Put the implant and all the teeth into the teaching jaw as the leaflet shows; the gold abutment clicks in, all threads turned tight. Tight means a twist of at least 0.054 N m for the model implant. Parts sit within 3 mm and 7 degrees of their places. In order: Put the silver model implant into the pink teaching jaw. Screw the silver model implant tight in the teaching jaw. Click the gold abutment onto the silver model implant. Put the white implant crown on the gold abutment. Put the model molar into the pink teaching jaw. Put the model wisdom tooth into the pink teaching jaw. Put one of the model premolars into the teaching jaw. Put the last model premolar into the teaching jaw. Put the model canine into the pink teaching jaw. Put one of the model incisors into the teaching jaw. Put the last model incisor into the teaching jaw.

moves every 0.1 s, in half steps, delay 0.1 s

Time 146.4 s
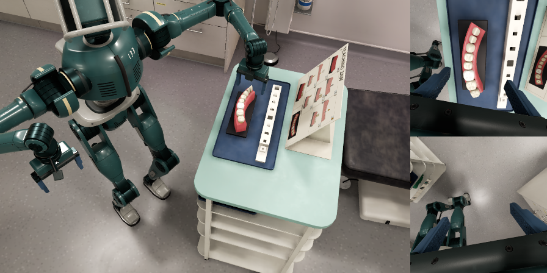C554 R395755396500600500429500430110e325726404 L552783517500600500590500457103e521731587

L487472423500474500500
L489478441498480499500
L493488465498488499500
L496496486
L500500497
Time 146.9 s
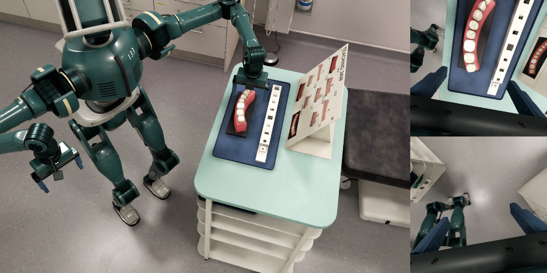C554 R395756396500600500429500430110e325726404 L549777502501600500597499474110e528724573

hold
hold
hold
hold
hold
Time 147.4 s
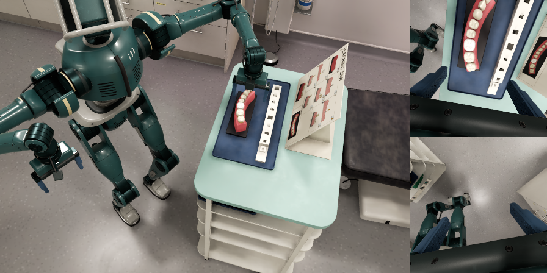C554 R395756396500600500429500430110e325726404 L549777501501600500597499474110e529724573

hold
hold
hold
hold
hold
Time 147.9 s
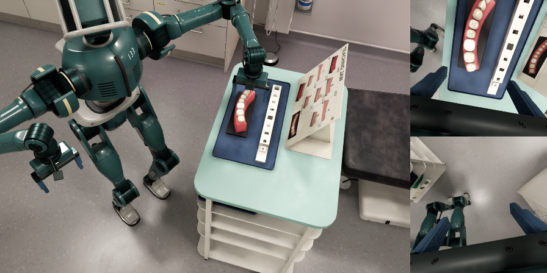C554 R395756396500600500429500430110e325726404 L549777501501600500597499474110e529724573

done
